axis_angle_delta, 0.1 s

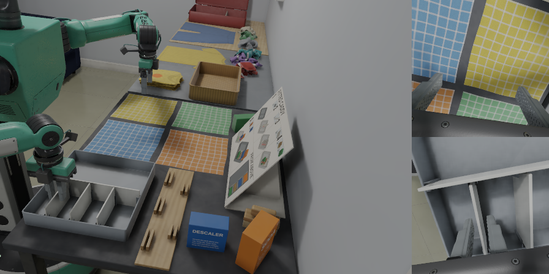R 331 -403 867, 1 0 -100, 100 -9 1, 20. L 468 178 966, 0 0 -100, 0 100 0, 110. Base. Camera 703 -1055 1523, 2 84 -53, 99 4 11

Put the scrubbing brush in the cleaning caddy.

right position: 0.2 -0.1 2.9; rotation: -0.34 -0.49 0.80 0.3; gripper: 2.2
left position: 0.0 0.0 0.0; rotation: -0.25 -0.97 0.00 0.1
base: 0.0 0.0 0.0
